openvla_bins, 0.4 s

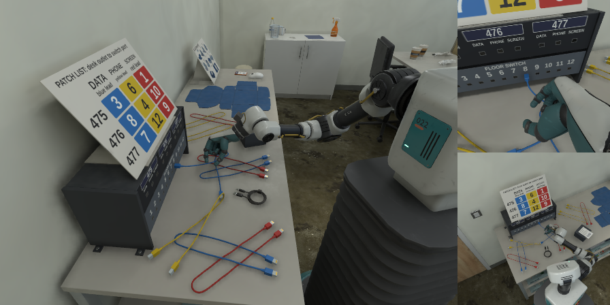R -62 32 939, -32 95 -1, -86 -29 43, 14, tips 15 26 124, 15 67 125, 6 44 74, -10 40 66, -22 39 60. Base. Camera 683, 0 -81 -58

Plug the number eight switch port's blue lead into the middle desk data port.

144 137 132 129 83 98 37 128 128 128 128 128 128 128 128 128 128 128 128 128 128 128 128 128 128
